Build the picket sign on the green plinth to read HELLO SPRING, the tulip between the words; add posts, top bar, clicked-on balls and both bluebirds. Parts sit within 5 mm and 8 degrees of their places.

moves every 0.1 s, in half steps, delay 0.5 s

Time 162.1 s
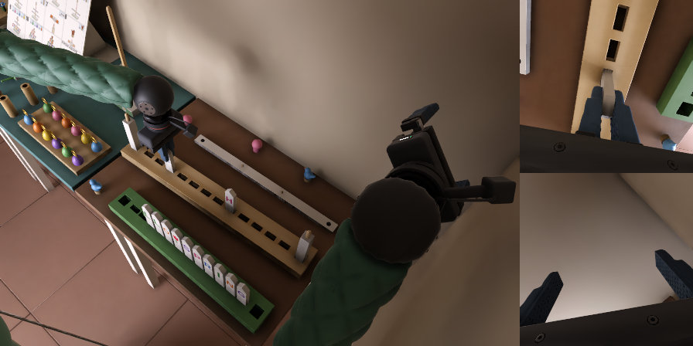C554 R575605336560532574547561436110e498693242 L451708403501600500442500418011e327630417

L480486393499504502500
L481506390500504500500e516526491
L476516392500504500500
L473522414500504500500
L474522436500504500500
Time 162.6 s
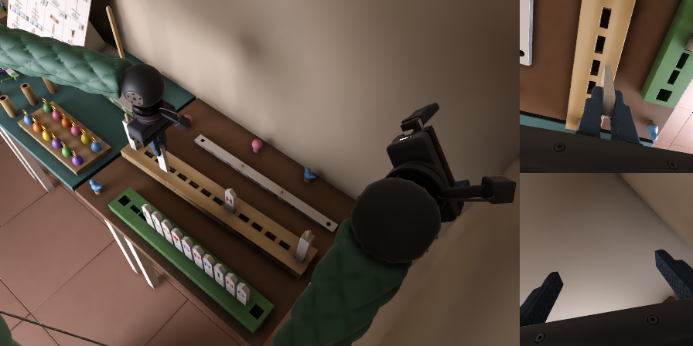C554 R575605336560532574547561436110e498693242 L446694394501600500441501419011e323626418

L483514464
hold
hold
hold
hold
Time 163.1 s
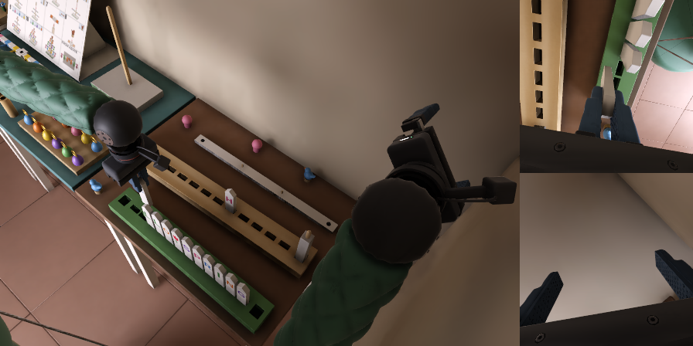C554 R575605336560532574547561436110e498693242 L440697368501600500438501421011e323633414

hold
L501518496499500502500
L501536498
L501542498
L501536498500500500517
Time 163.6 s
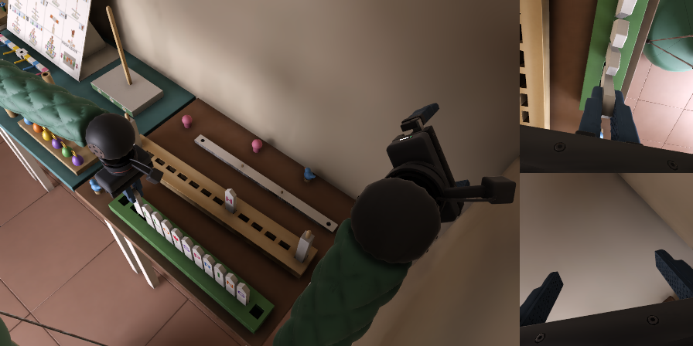C554 R575605336560532574547561436110e498693242 L439699366501600500438500422011e323633414

L501520498
hold
hold
hold
hold
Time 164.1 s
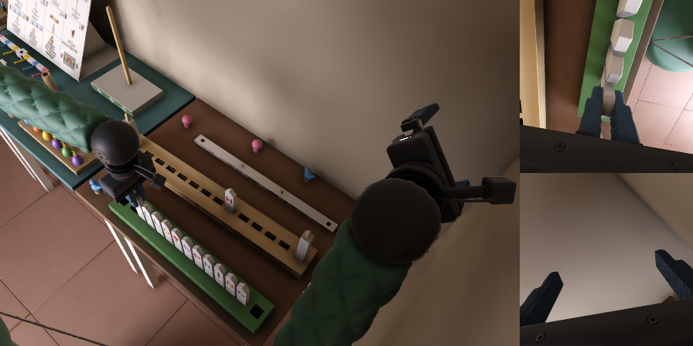C554 R575605335560532574547561436110e498693242 L439706366500600499438499422011e323637412

L499462497
L505428498501500498500
L532422500
L562438505
L586458509500498500500
